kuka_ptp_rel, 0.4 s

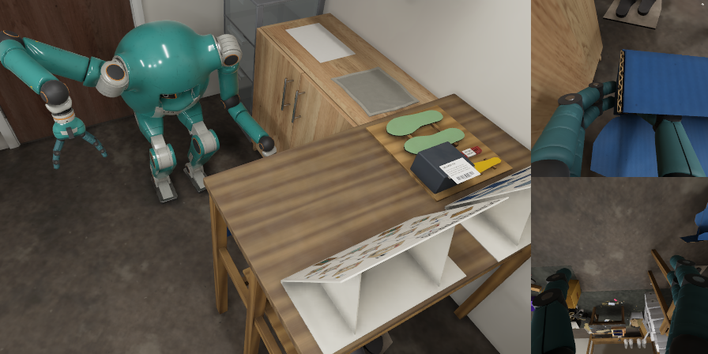R joints 100 140 -52 128 118 -75 -67, 399 -428 756, 18 0 -98, 2 100 0, 126, tips 0 -75 146, 12 74 147, -12 74 147. L joints 25 9 17 99 10 -40 89, 498 355 282, 68 9 -73, 13 -99 -1, 3, tips 0 10 145, 12 -10 146, -12 -11 146. Torso joints 150. Base. Camera 1456 -406 1716, -55 37 -74, 49 87 7

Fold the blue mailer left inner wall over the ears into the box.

R: PTP_REL {A1 -3.45, A2 -2.76, A3 0.80, A4 -1.32, A5 -0.95, A6 0.18, A7 0.84}
L: PTP_REL {A1 -0.02, A2 -1.15, A3 0.80, A4 -1.99, A5 0.14, A6 -0.07, A7 -1.92}
L: GRIP(0.0)
SET_torso({t1 35.0})
